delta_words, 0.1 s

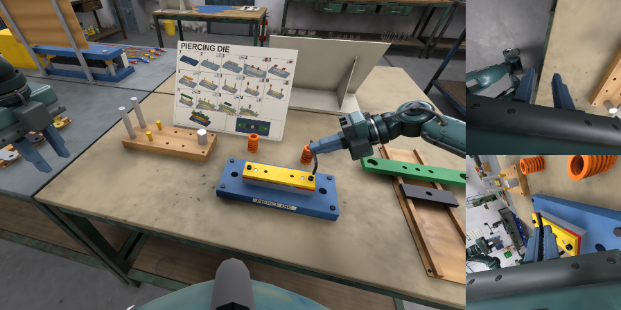R 212 360 409, -85 52 13, 51 86 -6, 5. L -331 269 279, -1 100 -1, 27 1 96, 30. Base. Head 0 43. Camera 480, 0 68 73, 100 0 0

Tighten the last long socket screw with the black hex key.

R left 1 down 5 tipleft 1 close 5 L right 0 B500500500
